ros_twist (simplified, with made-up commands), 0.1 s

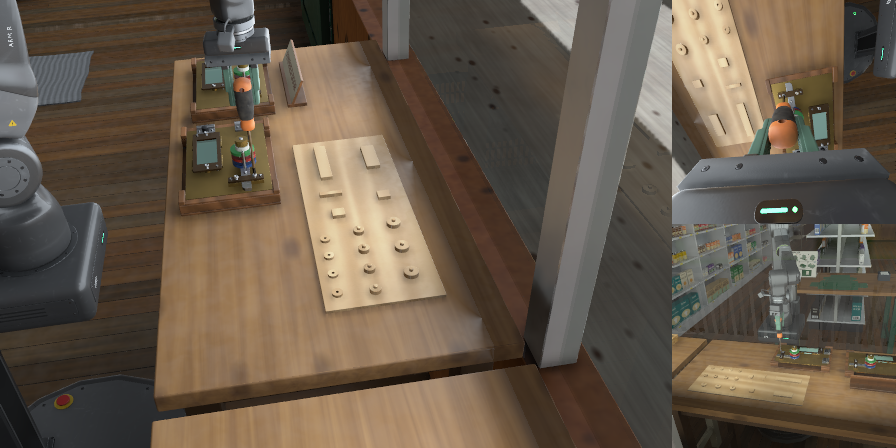R 476 110 207, 0 0 -100, -99 11 0, 31. Base. Camera 480 -1080 815, 10 79 -61, 99 -16 -4

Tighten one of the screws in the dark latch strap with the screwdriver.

twist: {linear: {x: -0.009, y: -0.006, z: 0.001}, angular: {x: 0.08, y: 0.01, z: 2.14}}
gripper: {position: 0.000}
cmd_vel: {linear: {x: 0.000, y: 0.000}, angular: {z: 0.00}}
